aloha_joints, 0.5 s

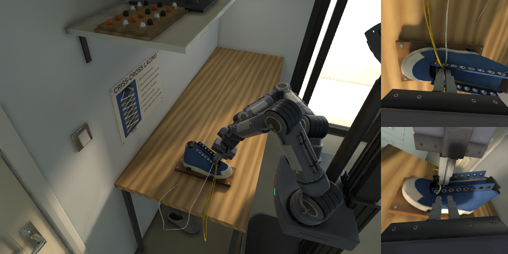R joints 66 76 67 114 -48 22 -96, 472 -93 106, 34 84 -41, 83 -6 56, 13. L joints -39 47 -7 104 -47 29 158, 475 -27 113, 36 -3 -93, 93 -7 36, 3. Torso joints 535. Base. Camera 363 818 1047, 21 -73 -65, -96 -28 0
[-0.680, 0.824, -0.127, 1.814, -0.826, 0.509, 2.758, 0.02, 1.149, 1.320, 1.174, 1.991, -0.835, 0.386, -1.670, 0.12, 0.535, 0.000, 0.000, 0.000]

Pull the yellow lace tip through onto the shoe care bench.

[-0.704, 0.848, -0.119, 1.782, -0.811, 0.529, 2.769, 0.03, 1.094, 1.304, 1.138, 1.997, -0.849, 0.326, -1.630, 0.12, 0.535, 0.000, 0.000, 0.000]
